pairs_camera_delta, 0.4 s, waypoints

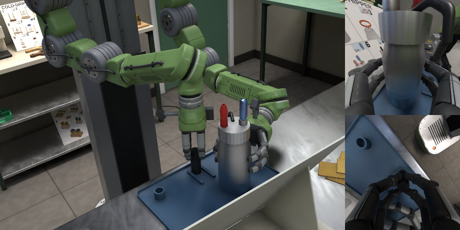R 60 100 954, 10 86 50, 7 -51 86, 3, tips 19 -8 147, 18 11 147, -18 8 147, -18 -6 147. L 152 105 885, -55 57 -61, -82 -22 53, 72, tips 19 46 146, 18 -43 146, -18 -43 147, -18 46 146. Base. Camera 638, -9 -86 -50

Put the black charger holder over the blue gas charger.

R: position x=-1 y=-6 z=-4 rotation rx=+0.0 ry=-0.2 rz=-0.1 grip=-3 thumb thumb_x=+0 thumb_y=+17 thumb_z=-10 index index_x=+0 index_y=-27 index_z=-15 middle middle_x=+0 middle_y=-26 middle_z=-16 ring ring_x=+0 ring_y=+27 ring_z=-16 | L: position x=+0 y=+0 z=+0 grip=-15 thumb thumb_x=+0 thumb_y=-18 thumb_z=-2 index index_x=+0 index_y=+28 index_z=-5 middle middle_x=+0 middle_y=+26 middle_z=-5 ring ring_x=+0 ring_y=-27 ring_z=-4 | base forward=+0 left=+0 turn_left=+0.0
